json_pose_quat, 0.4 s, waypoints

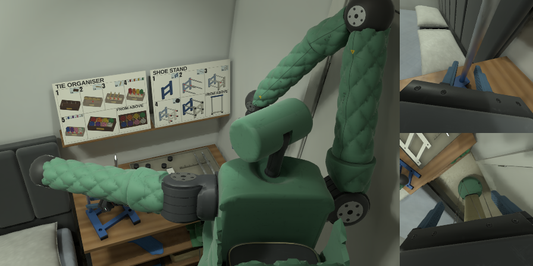R 444 -14 581, 0 0 -100, 0 -100 0, 110. L 553 668 93, 16 90 -40, 99 -17 0, 38. Base. Camera -689 285 1579, 77 -7 -64, -3 -100 7
{"right": {"position": [0.444, -0.014, 0.581], "rotation": [0.001, 1.000, 0.000, -0.001], "gripper": 0.110}, "left": {"position": [0.553, 0.668, 0.093], "rotation": [0.353, -0.639, -0.539, -0.420], "gripper": 0.038}, "base": [0.000, 0.000, 0.000]}

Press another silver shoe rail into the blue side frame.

{"right": {"position": [0.444, -0.015, 0.581]}, "left": {"position": [0.570, 0.512, 0.103], "rotation": [0.355, -0.721, -0.536, -0.258]}}
